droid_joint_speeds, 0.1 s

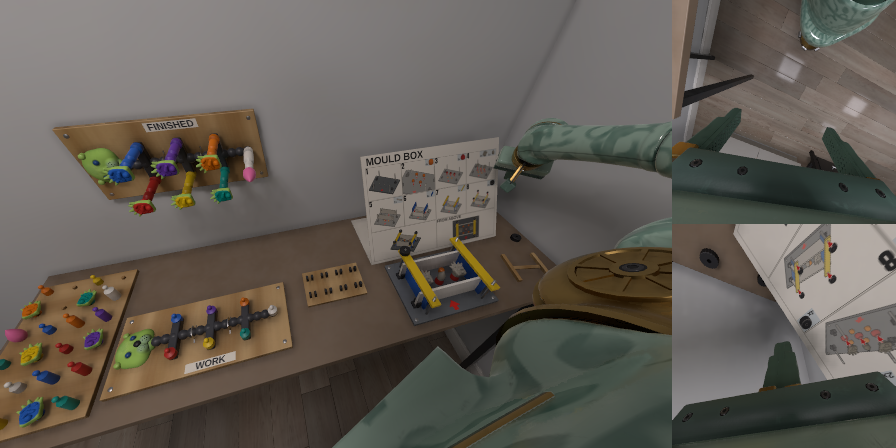R joints 54 101 -73 78 77 -48 77, 333 -811 184, 27 -58 -77, 90 43 0, 0. L joints 13 117 -46 135 97 -51 130, 252 436 130, 2 -2 -100, -99 13 -2, 110. Torso joints 343. Base. Head -36 44. Camera 130 -48 583, 58 -42 -70, -59 -81 0

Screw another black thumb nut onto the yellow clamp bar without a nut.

[-0.03, -0.14, -0.04, -0.24, 0.02, 0.12, -0.13, 1.00, 0.00, 0.00, 0.01, 0.00, 0.00, -0.01, 0.01, 0.00, 0.000, 0.000, 0.000, 0.00, 0.00, 0.00]
